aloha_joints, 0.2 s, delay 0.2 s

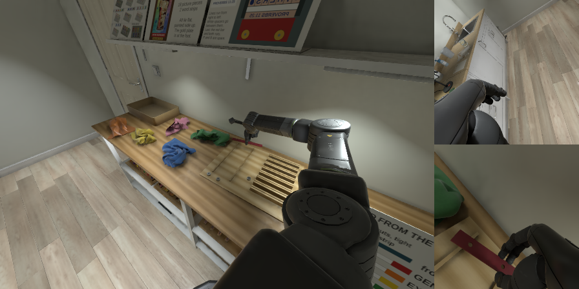R joints 66 79 -82 75 53 -58 74, 438 -667 90, 0 1 -100, 46 -89 -1, 18, tips 15 30 124, 24 63 125, 6 63 125, -10 42 56, -22 42 51. L joints 100 94 -61 141 83 -105 70, 279 381 343, 0 0 -100, -87 -50 0, 96, tips 15 12 123, 21 -106 124, 4 -106 125, -13 -107 122, -28 -104 102. Torso joints 378. Base. Head -43 39. Camera 57 -59 622, 57 -53 -63, -68 -73 0
[1.741, 1.644, -1.063, 2.465, 1.453, -1.833, 1.230, 1.00, 0.015, 0.012, 0.123, 0.021, -0.106, 0.124, 0.004, -0.106, 0.125, -0.013, -0.107, 0.122, -0.028, -0.104, 0.102, 1.160, 1.382, -1.430, 1.311, 0.932, -1.020, 1.289, 0.18, 0.015, 0.030, 0.124, 0.024, 0.063, 0.125, 0.006, 0.063, 0.125, -0.010, 0.042, 0.056, -0.022, 0.042, 0.051, 0.378, 0.000, 0.000, 0.000, -0.753, 0.673]

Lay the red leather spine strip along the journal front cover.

[1.746, 1.652, -1.058, 2.472, 1.460, -1.835, 1.230, 1.00, 0.015, 0.012, 0.123, 0.021, -0.106, 0.124, 0.004, -0.106, 0.125, -0.013, -0.107, 0.122, -0.028, -0.104, 0.102, 1.157, 1.393, -1.430, 1.325, 0.929, -1.013, 1.298, 0.03, 0.016, 0.042, 0.121, 0.023, 0.058, 0.124, 0.006, 0.057, 0.123, -0.010, 0.042, 0.056, -0.021, 0.042, 0.051, 0.378, -0.063, -0.012, -0.002, -0.751, 0.672]
